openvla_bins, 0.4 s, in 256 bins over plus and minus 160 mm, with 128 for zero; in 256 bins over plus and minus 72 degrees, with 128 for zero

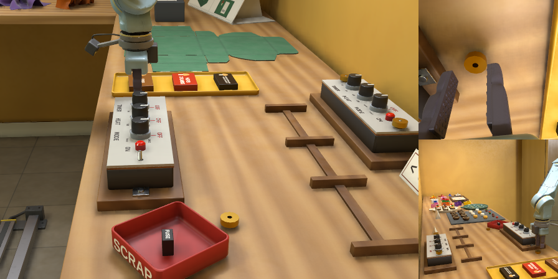R -150 -108 1060, -2 90 43, -12 -43 90, 32. Camera 398, 3 -91 -42

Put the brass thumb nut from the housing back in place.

133 145 134 128 128 128 113
